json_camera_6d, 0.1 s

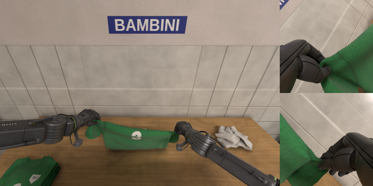R 192 201 695, -9 51 85, -14 -86 50, 0, tips 14 37 105, 19 46 107, 3 39 106, -11 38 102, -23 40 92. L -196 137 607, 9 52 85, -53 75 -40, 0, tips 11 -44 100, 15 -50 106, 3 -46 104, -11 -42 102, -23 -44 92. Base. Head 0 30. Camera 1510, 0 -86 -50
{"right": {"position": [0.192, 0.201, 0.695], "rotation": [-0.986, 0.072, -0.150, -0.139, -0.855, 0.500], "gripper": 0.000, "thumb": [0.014, 0.037, 0.105], "index": [0.019, 0.046, 0.107], "middle": [0.003, 0.039, 0.106], "ring": [-0.011, 0.038, 0.102], "little": [-0.023, 0.040, 0.092]}, "left": {"position": [-0.196, 0.137, 0.607], "rotation": [0.846, 0.413, -0.336, -0.526, 0.751, -0.400], "gripper": 0.000, "thumb": [0.011, -0.044, 0.100], "index": [0.015, -0.050, 0.106], "middle": [0.003, -0.046, 0.104], "ring": [-0.011, -0.042, 0.102], "little": [-0.023, -0.044, 0.092]}, "base": [0.000, 0.000, 0.000], "head": [0.000, 0.523]}

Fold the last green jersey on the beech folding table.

{"right": {"position": [0.191, 0.226, 0.685], "rotation": [-0.986, 0.067, -0.152, -0.139, -0.837, 0.530], "gripper": 0.000, "thumb": [0.017, 0.072, 0.086], "index": [0.015, 0.022, 0.095], "middle": [0.004, 0.029, 0.100], "ring": [-0.011, 0.039, 0.102], "little": [-0.023, 0.040, 0.091]}, "left": {"position": [-0.195, 0.170, 0.592], "rotation": [0.845, 0.408, -0.347, -0.529, 0.732, -0.429], "gripper": 0.000, "thumb": [0.016, -0.063, 0.088], "index": [0.017, -0.031, 0.097], "middle": [0.003, -0.040, 0.102], "ring": [-0.011, -0.042, 0.102], "little": [-0.023, -0.044, 0.092]}, "base": [0.000, 0.000, 0.000], "head": [-0.002, 0.523]}
